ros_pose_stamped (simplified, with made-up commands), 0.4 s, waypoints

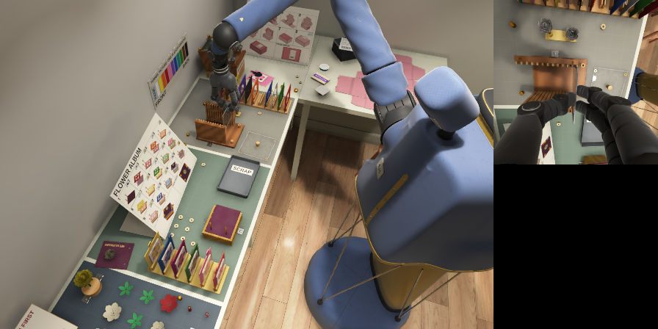R 669 -471 177, -9 3 -100, -94 33 10, 0, tips 0 -10 176, 15 8 178, -15 8 178. Base. Camera 625 655 1204, -2 -62 -78, -100 3 1
pose: {position: {x: 0.6691, y: -0.4711, z: 0.1770}, orientation: {x: 0.578, y: -0.814, z: -0.040, w: 0.028}}
gripper: {position: 0.0000}
thumb: {thumb_x: 0.0000, thumb_y: -0.0105, thumb_z: 0.1758}
index: {index_x: 0.0152, index_y: 0.0084, index_z: 0.1778}
middle: {middle_x: -0.0152, middle_y: 0.0083, middle_z: 0.1778}
base: {forward: 0.0000, left: 0.0000, turn_left: 0.000}

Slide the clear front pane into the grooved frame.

pose: {position: {x: 0.6685, y: -0.4712, z: 0.1187}, orientation: {x: 0.578, y: -0.814, z: -0.038, w: 0.031}}
thumb: {thumb_x: 0.0000, thumb_y: 0.0052, thumb_z: 0.1680}
index: {index_x: 0.0152, index_y: -0.0040, index_z: 0.1724}
middle: {middle_x: -0.0152, middle_y: -0.0040, middle_z: 0.1724}
base: {forward: -0.0001, left: 0.0001, turn_left: 0.000}
